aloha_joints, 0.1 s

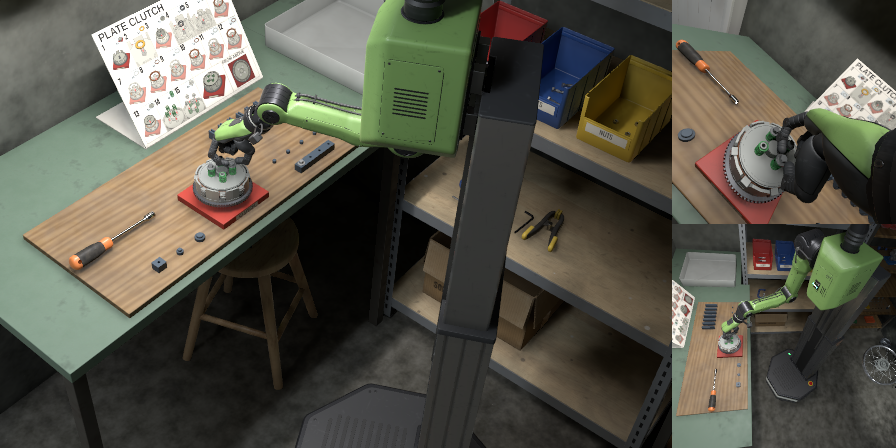R joints -5 11 105 -65 18, 459 -234 961, -1 0 -100, 97 -23 -1, 0, tips 9 36 106, 27 56 108, 7 45 70, -10 41 63. Torso joints 931. Base. Camera -66 1304 2317, 13 -71 -69, -98 -21 4
[-0.087, 0.185, 1.832, -1.128, 0.310, 0.00, 0.009, 0.036, 0.106, 0.027, 0.056, 0.108, 0.007, 0.045, 0.070, -0.010, 0.041, 0.063, 0.931, 0.000, 0.000, 0.000]

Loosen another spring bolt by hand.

[-0.087, 0.184, 1.832, -1.128, 0.309, 0.04, 0.015, 0.033, 0.106, 0.023, 0.060, 0.108, 0.007, 0.045, 0.069, -0.010, 0.041, 0.063, 0.931, 0.000, 0.000, 0.000]
